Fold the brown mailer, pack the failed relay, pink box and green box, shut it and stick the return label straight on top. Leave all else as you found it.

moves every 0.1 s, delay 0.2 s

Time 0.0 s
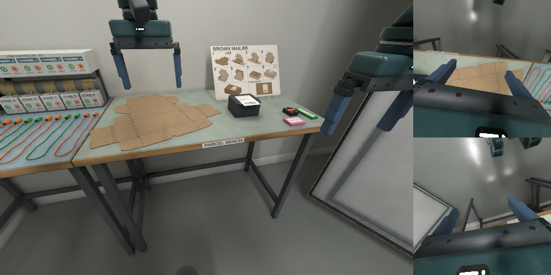C535 R570541314499600499400499490110e614494253 L468530347501600500400501491110e430489284 E494535

hold
R500498500 L500498500
R500493500e500493500 L500493500e500493500
R500487500e500486500 L500487500e500486500
R500481500e500480500 L500480500e500480500
R500476500e499478500 L500476500e501479500
R500473500e499477500 L500473500e502478500
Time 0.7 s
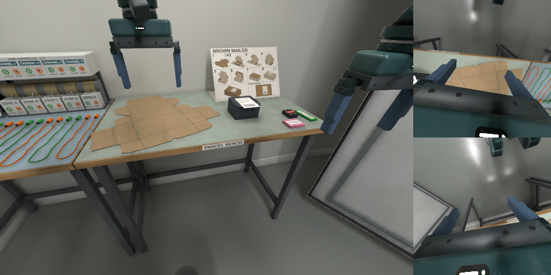C535 R570540314499600500400499490110e613495253 L468529347501600500400501491110e430490284 E494535

R500476500e499478500 L500477500e501479500
R500478500e500479500 L500479500e500479500
R500479500e500479500 L500479500e500479500
R500479500e500479500 L500478500e500479500
R500480500e500479500 L500480500e499479500
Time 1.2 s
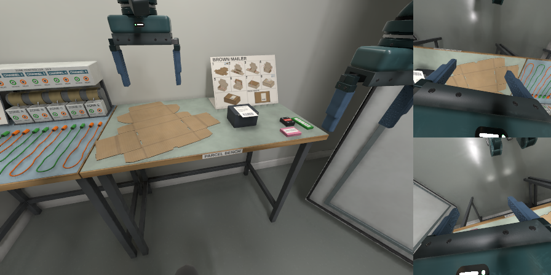C535 R570539314499600500400499490110e613494253 L468528347501600500400501491110e431490284 E494535

R500481500e500480500 L500481500e499479500
R500479500e500479500 L500479500e500479500
R500480500e500479500 L500479500e500479500
R500479500e500479500 L500479500e500479500
R500479500e500479500 L500480500e500479500
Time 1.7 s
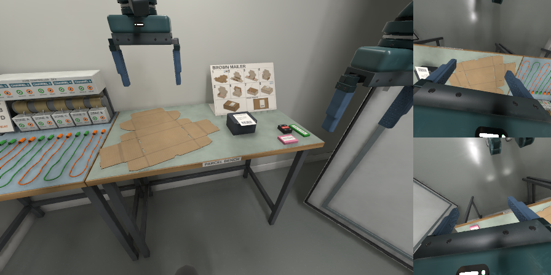C535 R570539314499600499400499490110e613494252 L468528347501600500400501491110e431490284 E494535

R500479500e500479500 L500480500e500479500
R500483500e501481500 L500483500e498479500
R500490500e502485501 L500489500e497484500
hold
hold
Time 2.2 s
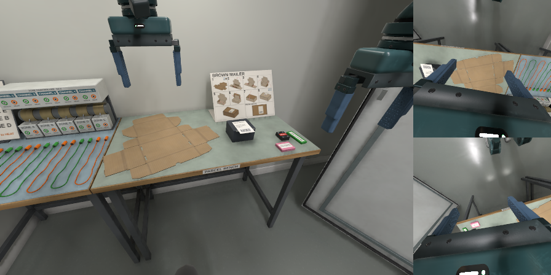C535 R570539314499600500400499490110e613493253 L468528347501600500400501491110e431489284 E494535

hold
hold
hold
B505500502
B517501507
B533502514
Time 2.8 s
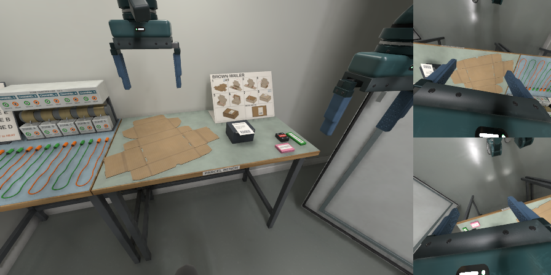C535 R570541314499600499400499490110e613494253 L468530347501600500400501491110e430489284 E494535

B547503520
B556503525
B560504526
B559504526
B554503524
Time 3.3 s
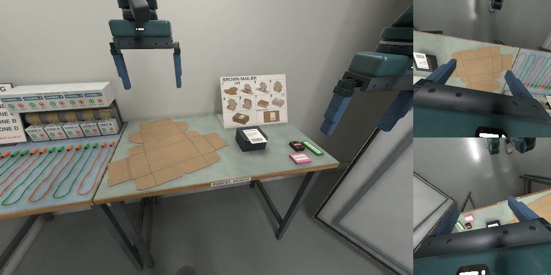C535 R570541314499600500400499490110e613494253 L468530347501600500400501491110e430489284 E494535

B545502520
B531502513
B515501507
hold
hold
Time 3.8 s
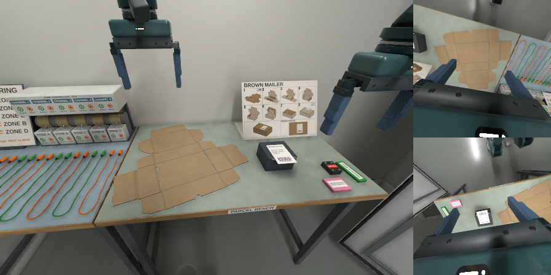C535 R570541314499600499400499490110e613494252 L468530347501600500400501491110e430489283 E494535

hold
hold
hold
hold
hold
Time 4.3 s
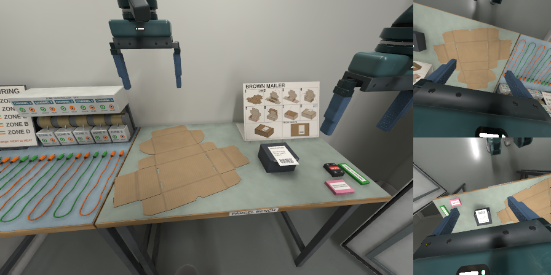C535 R570541314499600499400499490110e613494253 L468530347501600500400501491110e430489284 E494535

hold
hold
E498510
E493529
E490545
E490545
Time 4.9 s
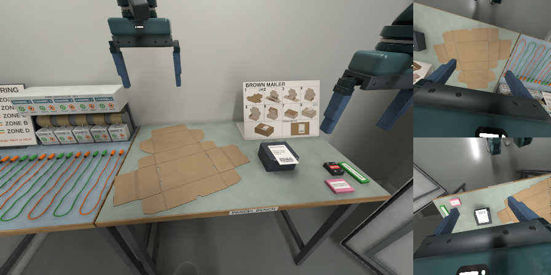C536 R569540314499600500400499490110e613493253 L468529347501600500400501490110e430489284 E494536

hold
hold
hold
hold
hold
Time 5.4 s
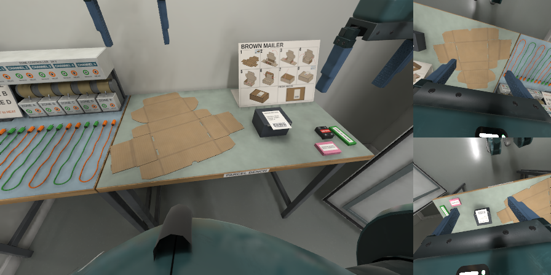C546 R566537319499600499401499486110e612490259 L463526348501600500401501486110e428485283 E492546

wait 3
R501501501501499500500
R503503502502498499500
R505505503503496499500
R506507505504493498500
R508509507506491498500
R509511509508489497500e508509496
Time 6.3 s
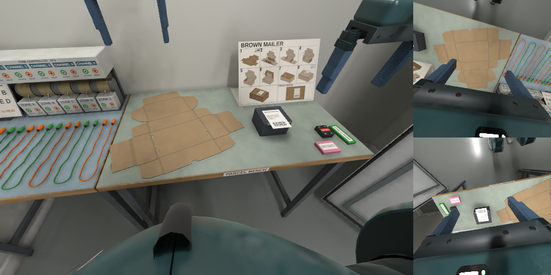C546 R567538320500600503402501482110e613491259 L463525348501600500401501486110e428485283 E492546

R510512511510488497500e509510494
R510511515512486496500e510513494
R509508522515484497500e512517494
R509502532520483499500e512518493
R509493540524484501500e512519492
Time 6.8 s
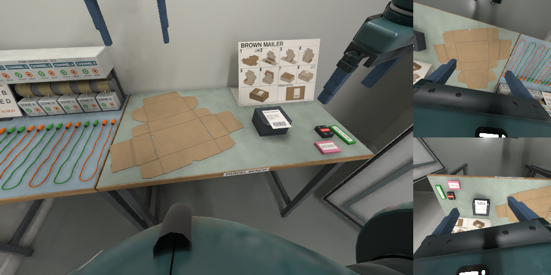C546 R572543325504598518407510464110e618496257 L463526348501600500401501486110e428485283 E492546

R509485545527485501500e512520492
R510479547529485499500e511520493
R510474547532484497500e511522493
R510469544533483494500e511524494
R509464541535482491500e511527496
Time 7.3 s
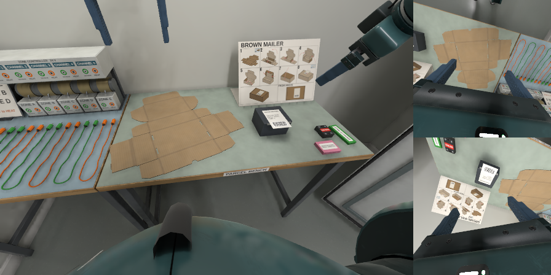C546 R577539345494582557421531448110e624506253 L463525348501600500401501486110e428485283 E492546

R506460537537482488500e510529498
R502458530539482485500e508530500
R497456523540483482500e507531503
R491456515541483479500
R484458507542484477500
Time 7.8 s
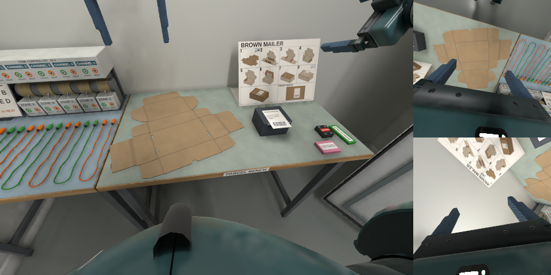C546 R581518366478529593451579464110e629519252 L463525348501600500401501486110e428485283 E492546

R477460499544485475500
R473465494545487472500
R475476494544492470500
R476488497542496469500
R471498500540498468500
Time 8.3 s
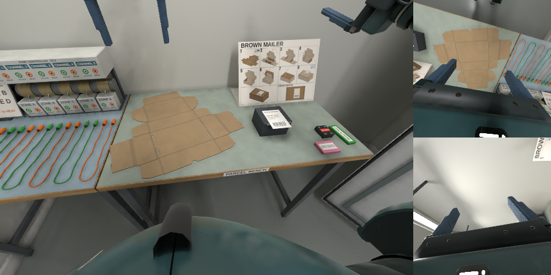C546 R571499368453474584497596528110e630535257 L463526348501600500401501486110e428485283 E492546

R462507500538498467500e489520530
R453515498538497466500e486514533
R447521494538495466500e485510532
R442529492537493465500e483506533
R440535491537492464500e481503533
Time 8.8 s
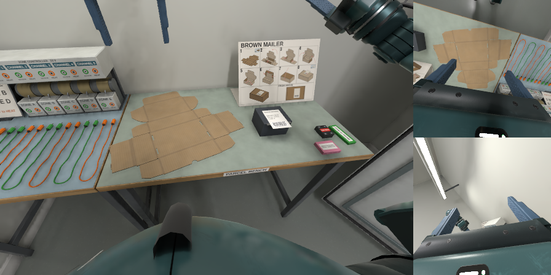C546 R551501367427459555538542582110e625547272 L463526348501600500401501486110e428485283 E492546

R441542490537490463500e479497534
R445546490536488464500e480492530
R452550490535486464500e479488529
R459553491535485463500e478485528
R469554494533484464500e478484525
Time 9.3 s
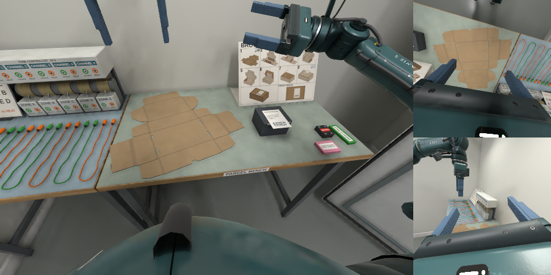C546 R521521362402492520522459589110e616547289 L463525348501600500401501486110e428485283 E492546

R479551498530484465500e479481522
R488548502528484466500e479480519
R496544505525485466500e480481517
R504538508523485468500e481479514 Le499499500
R510532510520486470500e483479511
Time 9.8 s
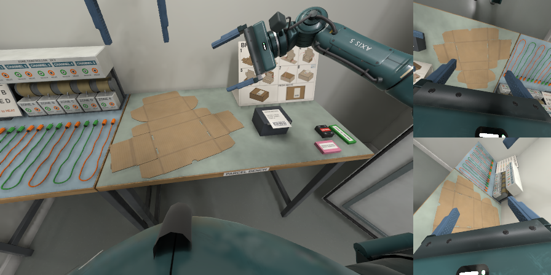C546 R508548360412548502459424550110e605539302 L463525348501600500401501486110e428485283 E492546

R515525513518487471500e483479509
R517517514515489473500
R519513513513491476500
R519508512511492479500
R517505511509493482500
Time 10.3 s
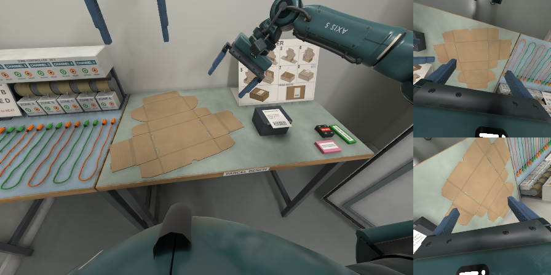C546 R515561366447585507416447513110e595528308 L463525348501600500401501486110e428485283 E491546

R514502510507495485500
R512501508505497488500e494488501
R509500505504498492500
R505500503502498495500
hold
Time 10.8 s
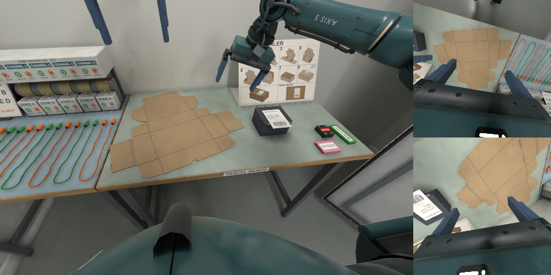C546 R523564371472595515404472498110e591523310 L463525348501600500401501486110e428485283 E492546

hold
hold
hold
R493507500500500500460 L498509502499485497460
R486514501500500500460 L496518505497470494460
R481519501500500500460 L495524507496463493460
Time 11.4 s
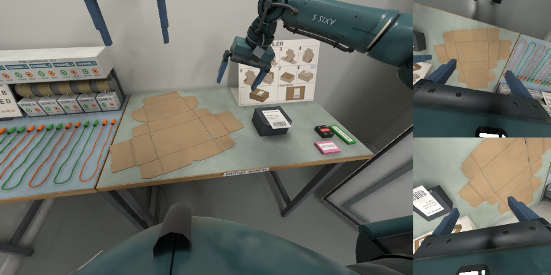C546 R523564372474595515403475497110e590521310 L463526348501600500401501486110e428485283 E492546

R481519502500501500460 L495523507497464493460
R482519501500500500460 L496523506497463493460e483510502
R482518501500500500460 L495522506497463493460e479513503
R482518501500500501460 L495523507497463493460
R482518501501500501460 L495522508497463493460e481510501
